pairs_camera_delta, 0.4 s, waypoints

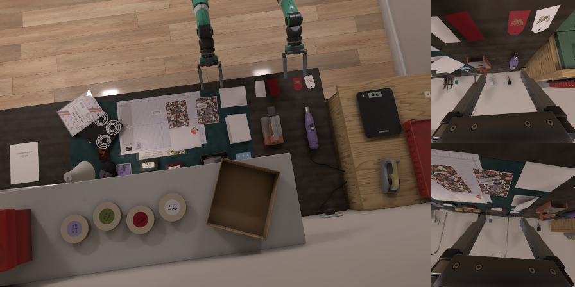R -17 -273 1470, 12 91 39, 99 -14 1, 80. L 378 -329 1475, 12 91 39, 99 -14 1, 80. Base. Camera 1533, -1 -17 -98

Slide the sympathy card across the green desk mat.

R: position x=-4 y=+24 z=+31 rotation rx=+5.1 ry=+30.2 rz=+14.1 grip=-47 | L: position x=+0 y=+0 z=+1 | base forward=+0 left=+0 turn_left=+0.0
